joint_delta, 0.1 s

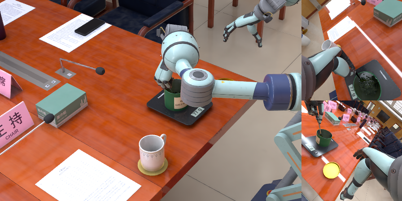R joints 100 40 -89 129 -115 82 -104, 465 -74 965, -1 0 -100, 97 26 -1, 96, tips 15 -21 117, 21 115 119, 4 116 120, -13 115 117. L joints 96 42 -94 90 81 -102 138, 584 257 910, 3 -34 -94, 1 -94 34, 0, tips 16 -41 124, 19 -52 125, 7 -45 63, -10 -44 56. Torso joints 314. Camera -331 1417 2041, 51 -59 -63, -78 -62 -5

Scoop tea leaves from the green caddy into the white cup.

Rt500499500i500500500r500499501 L479512515491519528484501t504482493i501518492r500500500
